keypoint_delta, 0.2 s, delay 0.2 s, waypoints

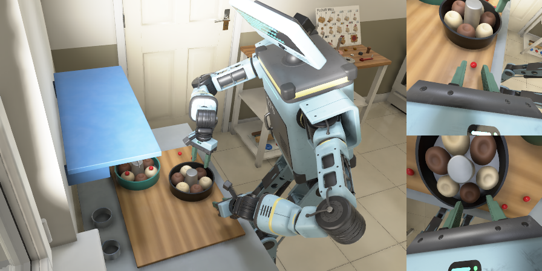R 49 958 1091, -4 100 -6, -80 0 60, 53. L 127 986 895, -38 63 68, 87 0 49, 33. Base. Camera 1052, 4 60 80, 100 -6 0

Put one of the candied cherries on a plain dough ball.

R489508581467486455477488435 L500498502501502499501502499 B500500500
